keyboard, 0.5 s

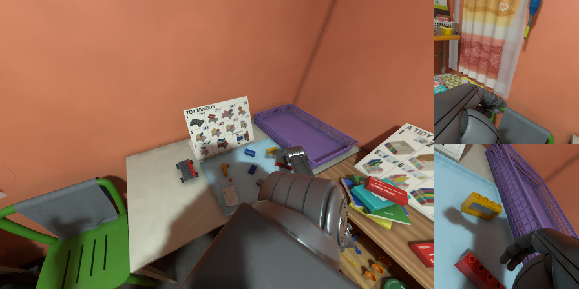R 384 635 518, 13 99 0, 37 -5 93, 38, tips 13 14 104, 20 64 105, 5 64 105, -8 34 56, -18 33 50. L -509 228 -102, 20 60 78, 97 1 -25, 81, tips 13 10 103, 18 -89 104, 3 -89 105, -11 -90 102, -24 -88 86. Base. Head -50 44. Camera 1428, 0 69 72, 100 0 0

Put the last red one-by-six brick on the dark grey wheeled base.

R> f15 w1 e1 x15 thumb 0 5 0 index 0 -6 0 middle 0 -6 0
